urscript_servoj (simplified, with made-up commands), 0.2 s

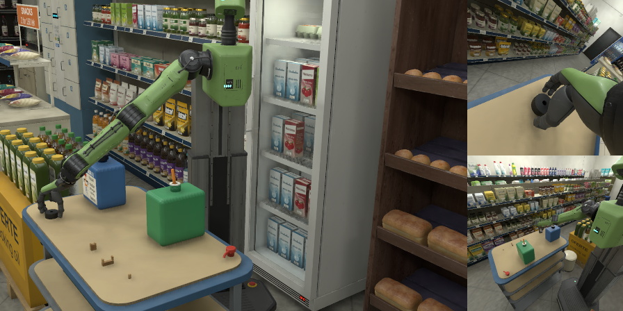R joints 31 48 20 -70 99, 299 -725 29, -4 -4 -100, -67 -74 6, 62, tips 15 8 124, 23 85 126, 6 86 125, -10 40 66. Torso joints 846. Base. Camera 2187 -602 801, -92 27 -29, 28 96 2
servoj([0.5431, 0.8409, 0.3438, -1.2154, 1.7303])
rq_move(90)
set_thumb([0.015, 0.008, 0.124])
set_index([0.023, 0.085, 0.126])
set_middle([0.006, 0.086, 0.125])
set_ring([-0.010, 0.040, 0.066])
set_torso([0.846])
set_base([0.000, 0.000, 0.0000])

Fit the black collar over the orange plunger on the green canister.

servoj([0.5453, 0.8431, 0.3385, -1.2118, 1.7278])
rq_move(89)
set_index([0.023, 0.086, 0.126])
set_middle([0.007, 0.085, 0.125])
set_ring([-0.010, 0.040, 0.067])
set_base([0.000, 0.000, 0.0001])
